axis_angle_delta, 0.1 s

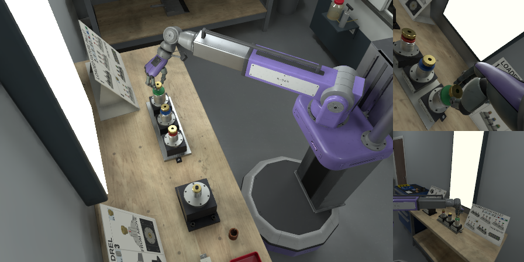R 674 -355 1029, 0 0 -100, 91 42 0, 28, tips 14 25 122, 24 67 123, 7 68 123, -8 29 64, -17 31 56. Base. Camera 767 658 2092, -15 -56 -82, -97 26 0

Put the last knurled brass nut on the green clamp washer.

position: 0.0 0.0 -0.6; rotation: 0.01 0.02 -1.00 1.0; gripper: 1.3; thumb: 0.3 2.9 -1.0; index: -0.2 -1.5 -0.4; middle: 0.0 -1.5 -0.6; ring: 0.0 0.0 0.0; little: 0.0 0.0 0.1
base: 0.0 0.0 0.0
